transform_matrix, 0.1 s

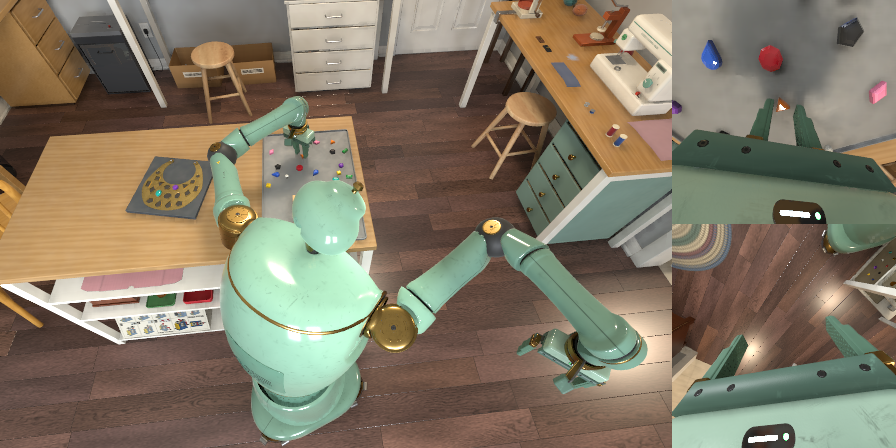R 258 -565 193, 0 0 -100, 0 100 0, 110. L 586 389 27, 2 -1 -100, -3 100 -1, 29. Base. Camera -139 -261 1009, 45 30 -84, 56 -83 0
right matrix: -1.000 0.000 -0.003 0.258 0.000 1.000 0.000 -0.565 0.003 0.000 -1.000 0.193; gripper: 0.110
left matrix: -0.999 -0.033 0.021 0.586 -0.033 0.999 -0.010 0.389 -0.021 -0.010 -1.000 0.027; gripper: 0.029
base: 0.000 0.000 0.000

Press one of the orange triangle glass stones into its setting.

left matrix: -0.999 -0.032 0.022 0.587 -0.033 0.999 -0.010 0.389 -0.021 -0.010 -1.000 0.022
